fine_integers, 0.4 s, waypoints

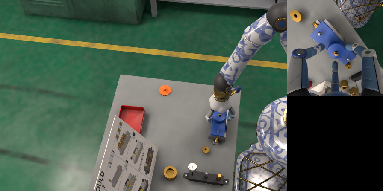R 383 -19 84, -1 0 -100, -28 96 0, 64, tips 0 -40 147, 35 20 147, -35 20 146. Base. Camera 417 793 1558, 17 -50 -85, -98 -19 -9
38322,-1910,8400,4423,-31006,-18,6380,0,-3958,14663,3459,2007,14694,-3480,1996,14627,0,0,0

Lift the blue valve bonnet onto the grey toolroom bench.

38254,-1869,6794,4425,-31018,10,6372,0,-3929,14658,3438,1979,14687,-3492,1994,14621,3,32,2
